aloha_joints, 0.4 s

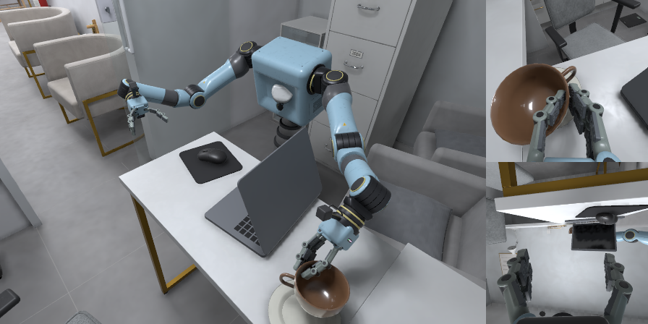R joints 73 9 57 81 -94 117, 716 -111 904, 14 96 -25, -99 15 1, 104. L joints 84 41 37 47 -71 125, 759 626 878, 78 -10 -62, -27 -94 -20, 5. Torso joints 188. Camera 1110 785 1484, -54 -56 -63, -73 69 1
[1.465, 0.723, 0.644, 0.823, -1.244, 2.181, 0.05, 1.280, 0.165, 0.988, 1.418, -1.643, 2.044, 1.00, 0.188]

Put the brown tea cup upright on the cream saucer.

[1.565, 0.642, 0.470, 0.657, -1.077, 2.239, 0.00, 1.280, 0.165, 0.988, 1.419, -1.644, 2.044, 1.00, 0.189]
